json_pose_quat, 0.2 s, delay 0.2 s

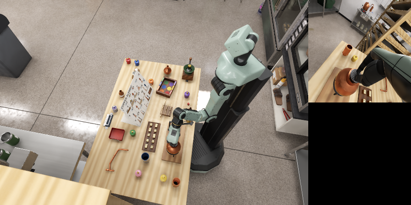R 428 66 230, 1 1 -100, 75 66 1, 0, tips 19 42 149, 21 69 151, 8 53 80, -13 50 72. Base. Camera 738 443 1634, -20 -46 -86, -89 45 -3
{"arm": {"position": [0.428, 0.066, 0.230], "rotation": [0.002, 0.410, 0.912, 0.004], "gripper": 0.000, "thumb": [0.019, 0.042, 0.149], "index": [0.021, 0.069, 0.151], "middle": [0.008, 0.053, 0.080], "ring": [-0.013, 0.050, 0.072]}, "base": [0.000, 0.000, 0.000]}

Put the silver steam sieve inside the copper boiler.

{"arm": {"position": [0.428, 0.066, 0.220], "thumb": [0.019, 0.049, 0.147], "index": [0.022, 0.061, 0.149]}}
